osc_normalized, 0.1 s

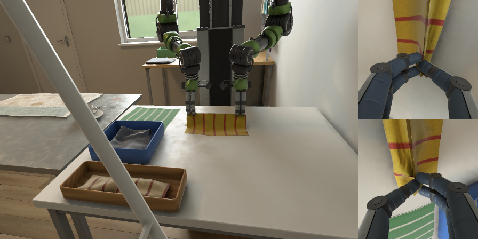R 318 -111 62, 44 0 -90, 90 0 44, 0, tips 0 -6 144, 12 5 145, -12 6 146. L 316 94 61, 44 0 -90, -90 0 -44, 0, tips 0 8 145, 12 -4 146, -12 -3 146. Base. Camera 1213 40 451, -88 -21 -42, -19 98 -7

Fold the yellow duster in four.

[-0.033, -0.004, -0.022, -0.004, 0.020, 0.000, 1.00, 0.000, 0.000, 0.000, 0.000, 0.000, 0.000, 0.000, 0.000, 0.000, -0.028, 0.000, -0.027, -0.008, 0.008, 0.001, 1.00, 0.000, 0.000, 0.000, 0.000, 0.000, 0.000, 0.000, 0.000, 0.000, 0.000, 0.000, 0.000]
